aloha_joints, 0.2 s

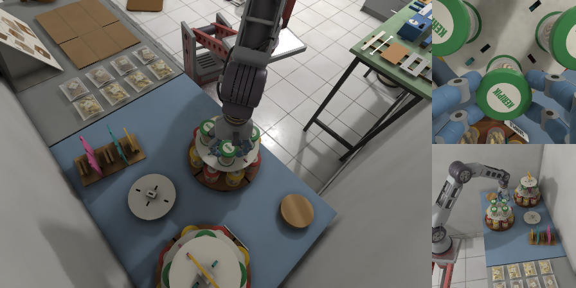R joints 43 35 90 0 55 -107, 729 -416 971, 1 0 -100, 45 89 0, 41, tips 19 -29 146, 18 28 146, -18 28 146, -18 -28 146. Torso joints 399. Base. Camera 971 -628 1543, -41 28 -87, 47 88 7
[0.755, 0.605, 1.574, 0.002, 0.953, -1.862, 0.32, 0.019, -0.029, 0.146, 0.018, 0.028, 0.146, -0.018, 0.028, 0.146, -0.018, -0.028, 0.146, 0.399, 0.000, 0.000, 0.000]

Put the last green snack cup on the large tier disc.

[0.755, 0.608, 1.576, 0.002, 0.948, -1.862, 0.24, 0.019, -0.026, 0.146, 0.018, 0.024, 0.145, -0.018, 0.024, 0.146, -0.018, -0.024, 0.146, 0.399, 0.000, 0.000, 0.000]
